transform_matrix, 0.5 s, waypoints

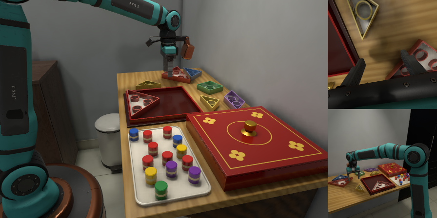R 608 367 67, 0 -1 -100, -12 99 -1, 80. Camera 499 -579 366, 8 88 -46, 100 -10 0
matrix: -0.993 -0.117 -0.005 0.608 -0.117 0.993 -0.009 0.367 0.006 -0.008 -1.000 0.067; gripper: 0.080

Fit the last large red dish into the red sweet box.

matrix: -0.993 -0.117 -0.004 0.679 -0.117 0.993 -0.004 0.478 0.004 -0.003 -1.000 0.060
